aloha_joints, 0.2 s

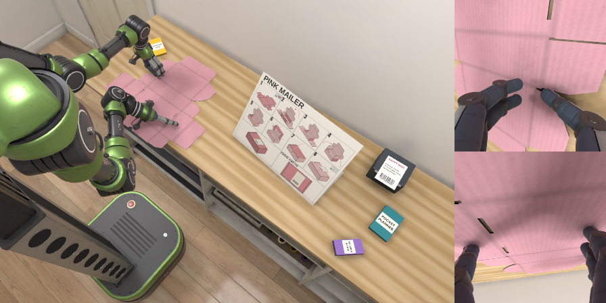R joints -53 7 79 -48 -99 -25, 470 56 19, 60 4 -80, -1 100 5, 126, tips 0 -76 145, 12 75 146, -12 74 147. L joints 5 24 64 -11 -88 -94, 608 219 27, 1 -49 -87, -1 87 -49, 23, tips 0 22 146, 12 -18 147, -12 -18 147. Torso joints 728. Base. Camera 56 -641 1117, 36 30 -88, 64 -77 0
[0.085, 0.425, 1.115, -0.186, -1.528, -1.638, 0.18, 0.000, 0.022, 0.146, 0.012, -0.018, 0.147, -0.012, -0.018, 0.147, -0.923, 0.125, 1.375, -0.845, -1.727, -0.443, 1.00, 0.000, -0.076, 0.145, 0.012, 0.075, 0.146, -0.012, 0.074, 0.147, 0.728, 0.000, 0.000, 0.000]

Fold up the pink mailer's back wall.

[0.085, 0.348, 1.237, -0.169, -1.482, -1.629, 0.07, 0.000, 0.018, 0.146, 0.012, -0.018, 0.147, -0.012, -0.018, 0.147, -0.915, 0.126, 1.349, -0.829, -1.706, -0.439, 0.94, 0.000, -0.068, 0.148, 0.012, 0.073, 0.147, -0.012, 0.074, 0.147, 0.727, 0.000, 0.000, -0.001]
